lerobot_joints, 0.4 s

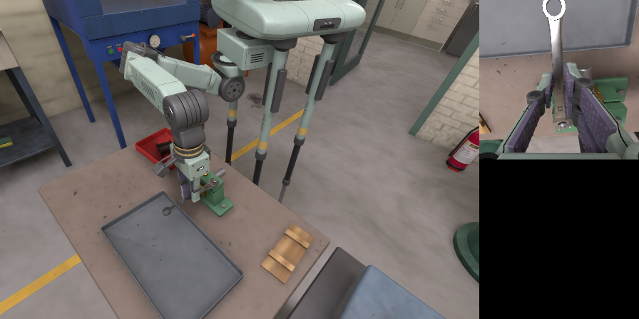R joints -2 114 -84 91 -66 94 86, 548 414 104, 0 2 -100, 17 -99 -2, 14. Torso joints 613. Base. Camera 688 808 620, -42 -60 -69, -86 50 8
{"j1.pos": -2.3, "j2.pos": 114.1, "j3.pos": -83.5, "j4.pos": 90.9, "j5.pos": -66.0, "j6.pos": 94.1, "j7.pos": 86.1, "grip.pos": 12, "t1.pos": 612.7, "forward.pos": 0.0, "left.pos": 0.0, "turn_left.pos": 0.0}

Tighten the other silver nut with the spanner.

{"j1.pos": -0.8, "j2.pos": 113.9, "j3.pos": -82.7, "j4.pos": 92.4, "j5.pos": -66.0, "j6.pos": 95.8, "j7.pos": 92.2, "grip.pos": 0, "t1.pos": 612.7, "forward.pos": 0.0, "left.pos": 0.0, "turn_left.pos": 0.0}
